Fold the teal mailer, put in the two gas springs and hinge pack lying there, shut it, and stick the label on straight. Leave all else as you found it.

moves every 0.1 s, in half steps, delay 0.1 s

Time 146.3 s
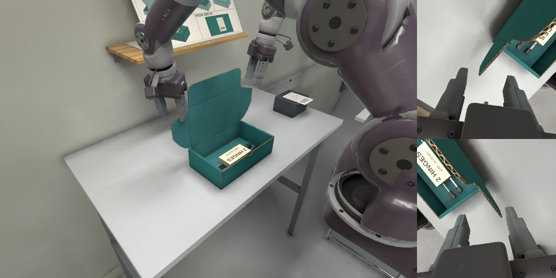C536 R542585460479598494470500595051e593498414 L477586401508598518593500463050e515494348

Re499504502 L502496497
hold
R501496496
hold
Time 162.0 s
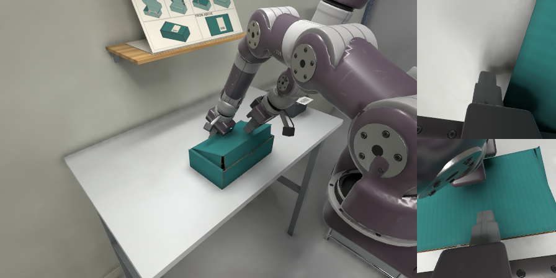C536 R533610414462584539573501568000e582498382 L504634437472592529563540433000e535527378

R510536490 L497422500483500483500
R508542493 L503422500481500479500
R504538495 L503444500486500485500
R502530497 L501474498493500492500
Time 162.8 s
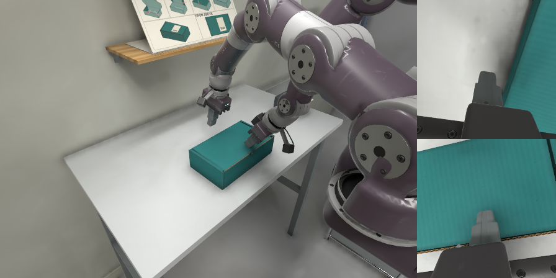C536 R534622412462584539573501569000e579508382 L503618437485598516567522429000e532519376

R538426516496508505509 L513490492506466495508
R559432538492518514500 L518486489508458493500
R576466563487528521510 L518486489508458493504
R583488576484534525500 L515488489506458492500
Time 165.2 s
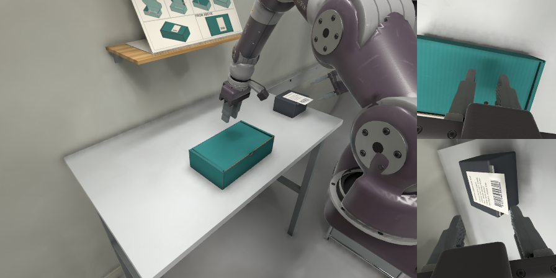C536 R616608486447564556543577453064e641508427 L518607428485598516573501569030e541501371

hold
hold
hold
R498496496
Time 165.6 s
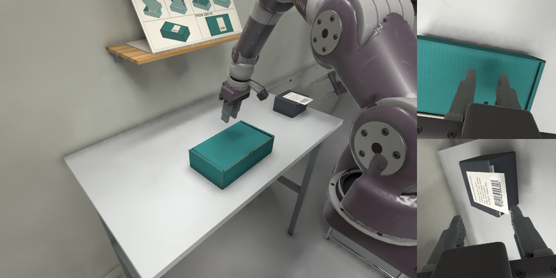C536 R616608486448564556543577452064e641508427 L518607428485598515573501569030e541501371

R496496495 L499498494
hold
hold
L500498497
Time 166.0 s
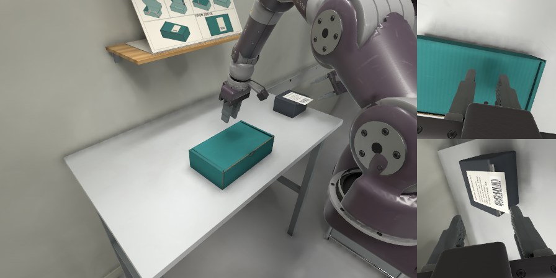C536 R615608485448564556543577452064e641507427 L518607428485598515573501569030e541501371

hold
R500508500509500509496
R500524503523500522500
R504538505536500532496
R508540503541502535500
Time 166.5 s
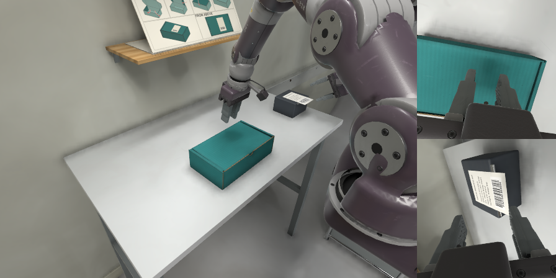C536 R615611486443556560537583458060e643513428 L518606427485598516573500569030e541501371

R506540502541502535496
R503538502541502535500
R496532505536502532496
R487522511528502526500
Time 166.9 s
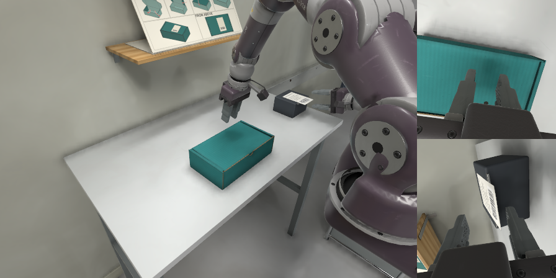C536 R616619488433522571514598484052e650540431 L518606428485598516573501569030e541501371

R480514517520502517496
R475504521
R479500519503500502496
hold
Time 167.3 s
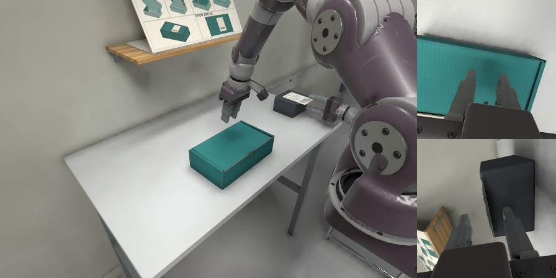C536 R612623492432502574501600498044e647555432 L518607428485598516573501569030e541501371

R497498500500500500496
R500496497
R500496497500500500496
hold
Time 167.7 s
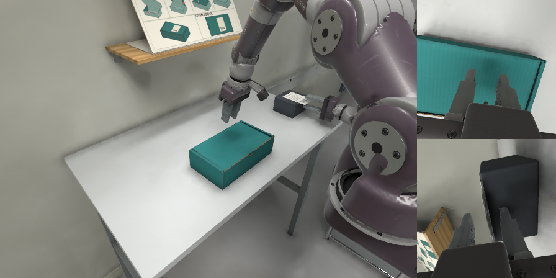C536 R611623493432502574501600498036e646556433 L518606428485598516573501569030e541501371

R500498497500500500496
hold
R500496497500500500496
hold
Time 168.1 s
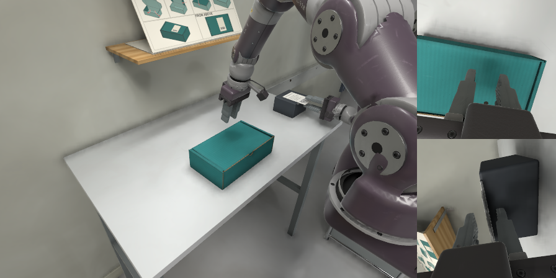C536 R611623493432502573501600498028e646556433 L518607428485598515573501569030e541501371

R500498497502500501496
hold
R500498497500500500496
hold
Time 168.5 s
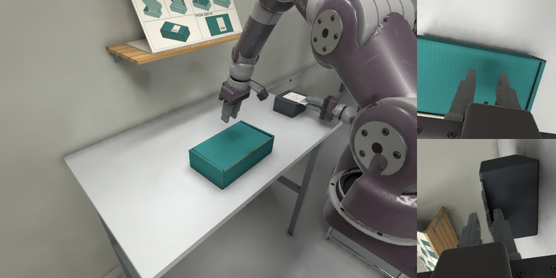C536 R611623493432501573501600499020e646556433 L518607428485598515573501569030e541501371

R501496496500500500496
hold
R501496498501500498497
hold
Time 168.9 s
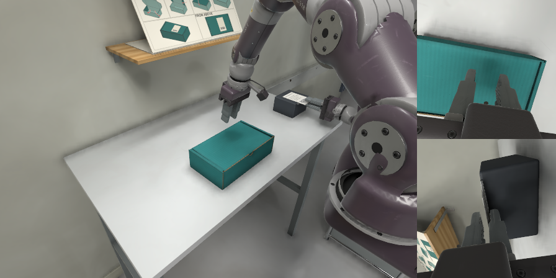C536 R611623493432502573501600498008e646556433 L518606428485598515573501569030e541501371

R500498497500500500497
hold
hold
hold
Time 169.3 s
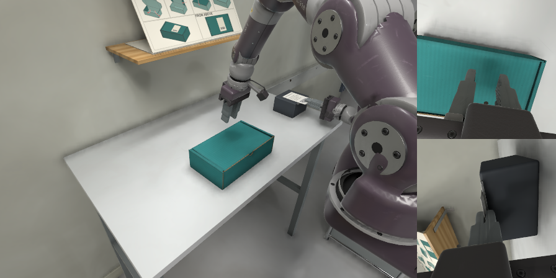C536 R611623493432502574501600498001e646556433 L518607428485598515573501569030e541501371

hold
hold
R507478490502500501500e504486491 L492508504e500504500
R514456481 L486514509500500497500
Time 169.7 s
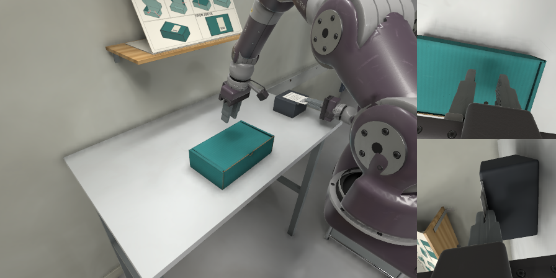C536 R611623493432502573501600498001e646556433 L518606428485598515573501569030e541501371

R506432468498500499500 L488512506
R489422457496500495500
R459440441496500495500 L501498496500500500500
R431470425497498498500 L501498496
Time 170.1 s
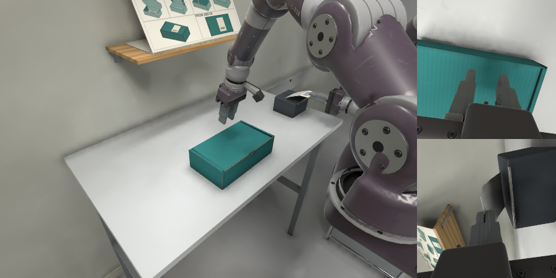C536 R611611488433504574502600497001e647542430 L516609429486598515573500569030e539504372

R417488420497498498500
R413494419
R415494420498498496500
R416494419
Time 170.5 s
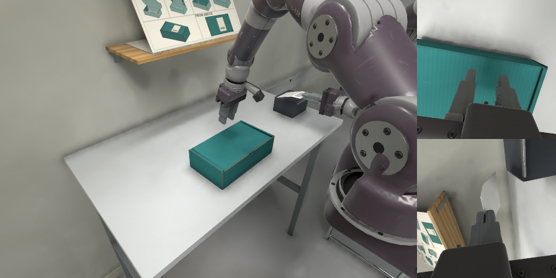C536 R596607472433507574505600494001e635535428 L516609429486598515573500569030e539505372

R417494417498498499500
R415496416498498499500
R417498417
R416502419500498500500
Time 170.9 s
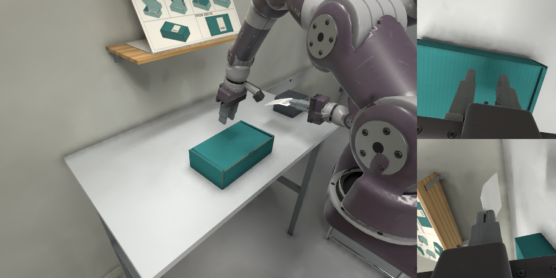C536 R578607456432510573507599492001e615533423 L516609429486598515573500569030e539504372

R416504419
R414502417
R415502416
R416502414
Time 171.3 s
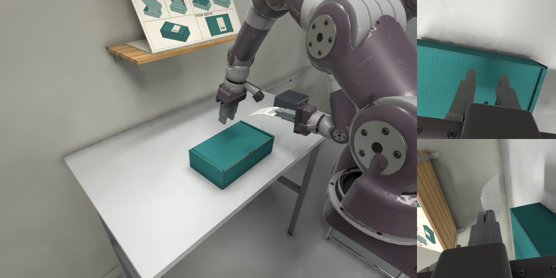C536 R561608440432511572507599492001e590535408 L516609429486598515573500569030e539504372

R418504415
R419504418
R417504420
R424504425
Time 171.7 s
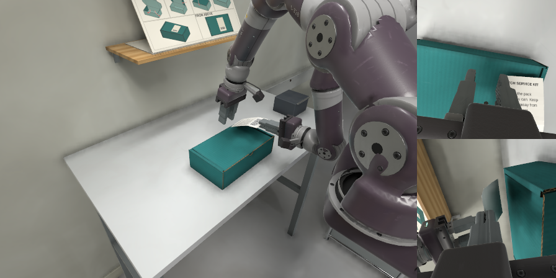C536 R543609423432510573507599492001e574535382 L516609429486598515573500569030e539504372

R452502450
R483500480
hold
hold
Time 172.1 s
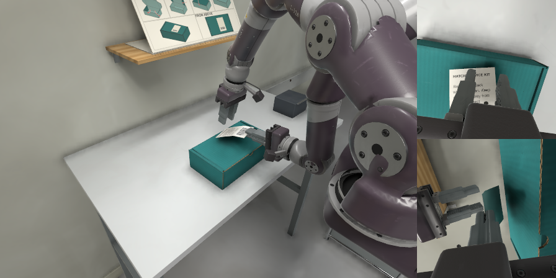C536 R532610413432510573507599492001e570536370 L516609429486598515573500569030e539505372

hold
hold
hold
R503498500
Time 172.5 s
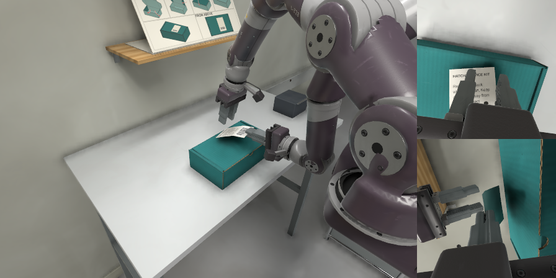C536 R533610413432511572507599492001e570535370 L516609429486598515573500569030e539504372

hold
hold
hold
hold
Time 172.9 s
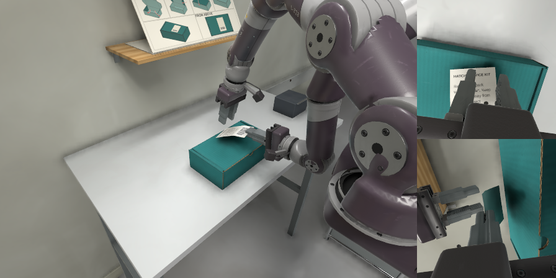C536 R533610413432511572507599492001e570535370 L516609429486598515573500569030e539504372

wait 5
R506500495500512500500 L504508495495500496500
R511502488501524498500 L506518492490500493500
R512504484502530497500 L508524489488500489500
R511508485502528497500 L510524490488500489500
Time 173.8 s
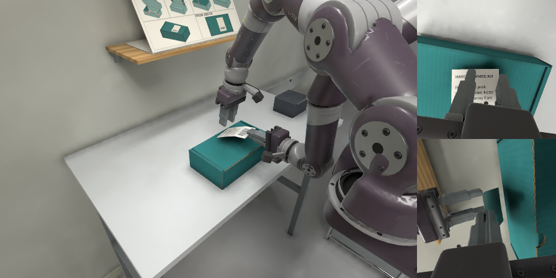C536 R534610412440511579507599492001e570536366 L516612428489599510573501569030e539507373

R509520491498520496500 L509522491490500490500
R504530498495508494500 L509522491490500490500
R501532498488502489500 L510524490488500489500
R504528498483500485500 L509522491490500490500
